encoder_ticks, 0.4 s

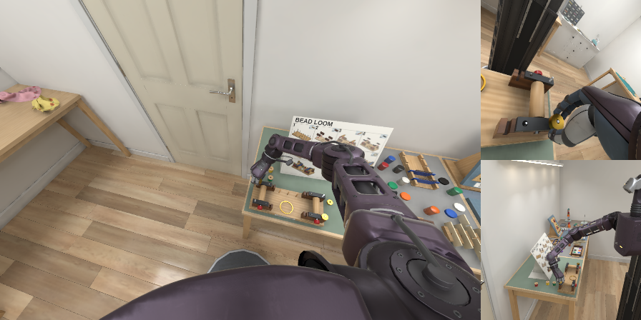R joints 60 31 -96 55 120 -68 -114, 455 -147 86, 0 -1 -100, -55 84 -1, 22, tips 12 22 105, 21 56 106, 5 57 105, -9 34 55, -18 33 50. Torso joints 836. Base. Head -8 55. Camera 123 -12 747, 57 -8 -82, -14 -99 0
2735,2405,955,2677,3411,1277,756,22,12,22,105,21,56,106,5,57,105,-9,34,55,-18,33,50,836,0,0,2048,1956,2673

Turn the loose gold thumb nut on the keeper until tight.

2709,2533,946,2883,3388,1581,1126,3,16,50,93,18,39,101,4,44,99,-9,34,52,-17,33,47,838,0,0,2048,1955,2672
